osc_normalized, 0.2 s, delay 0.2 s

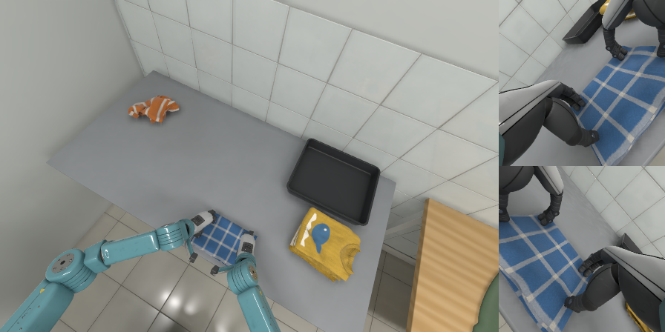R 686 -79 800, 0 0 -100, 98 21 0, 55, tips 15 11 125, 21 81 125, 4 82 125. L 687 88 801, 0 0 -100, -98 20 0, 55, tips 15 -12 124, 21 -82 125, 4 -82 125. Base. Camera 549 -97 1692, 45 16 -88, 45 -89 7

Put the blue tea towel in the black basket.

[0.000, 0.000, -0.013, 0.000, 0.000, 0.000, -0.15, 0.000, 0.000, 0.000, 0.000, 0.000, 0.000, 0.000, 0.000, 0.000, 0.000, 0.000, -0.014, 0.000, 0.000, 0.000, -0.15, 0.000, 0.000, 0.000, 0.000, 0.000, 0.000, 0.000, 0.000, 0.000, 0.000, 0.000, 0.000]
